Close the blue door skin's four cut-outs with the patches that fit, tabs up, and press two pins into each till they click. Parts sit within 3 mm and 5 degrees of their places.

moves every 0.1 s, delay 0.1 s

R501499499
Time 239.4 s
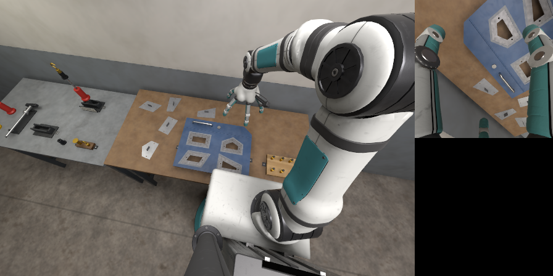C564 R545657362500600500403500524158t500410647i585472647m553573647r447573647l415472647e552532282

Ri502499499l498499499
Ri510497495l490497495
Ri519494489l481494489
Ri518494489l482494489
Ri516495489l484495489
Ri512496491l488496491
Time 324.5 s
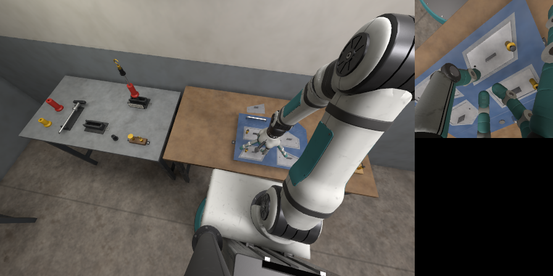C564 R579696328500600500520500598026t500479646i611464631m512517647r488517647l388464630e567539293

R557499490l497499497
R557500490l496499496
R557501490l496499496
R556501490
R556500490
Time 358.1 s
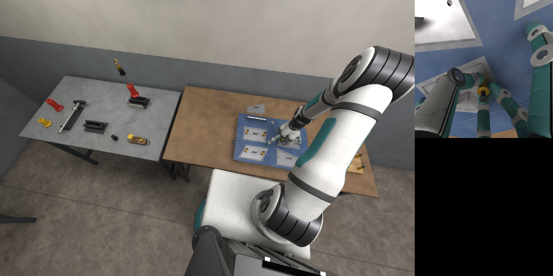C564 R613716348500600500499500600010t500486646i589471645m508510646r492510646l403469642e590562309

R500481499t500493500i511496494m505508500r496506500l492497494
R503469497t500492501i516495491m504506501l488496491
R508461495i515495490r498503501l489496492
R522464490500501500500t500499501i512496491l491497493
R535473484i509497493l494498495
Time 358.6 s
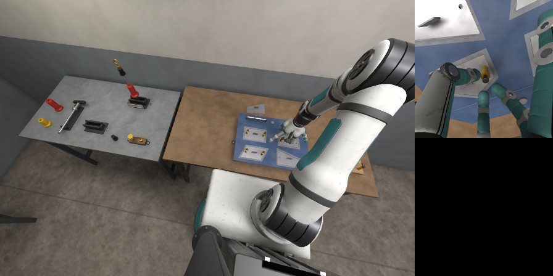C564 R614704347500600501499499600026t500478646i603466637m512516646r488516646l393465635e588553303

R545484481500502500500t500502500i506498495
R548492480500503500500
R549497479499503500500i501500499l499500499
R549498479499503500500i502499498
R548499479500504500500
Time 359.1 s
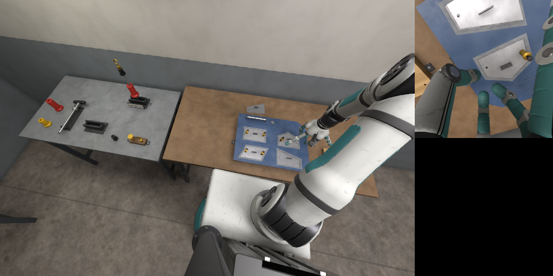C564 R637696338500600501503499600025t500479646i611464631m512516646r487516646l388463630e596551293

R548499479500504499500
R548500479500503499500i501500499
R548500479500503499500
R548500479500503499500
R547499479500503499500
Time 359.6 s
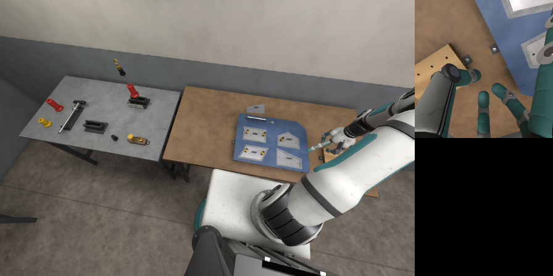C564 R663696327499600501509499600025t500480646i612464630m512516646r487516646l388463629e609556287

R547499479500503500500i502499498
R547499480500503500500
R548499480500504499500
R547500479500504499500i501500499
R547502479500503499500
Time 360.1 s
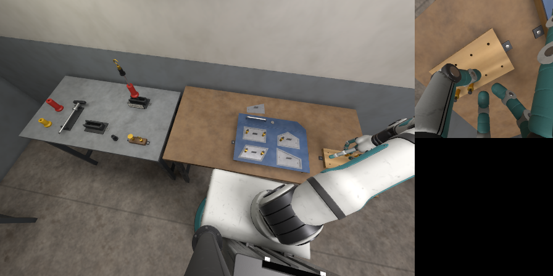C564 R688696316499600501515499599025t500480646i613463629m512516646r487516646l388463629e620566281

R546507480500502499500
R541517482500502499500
R534528485
R520535491
R507537496
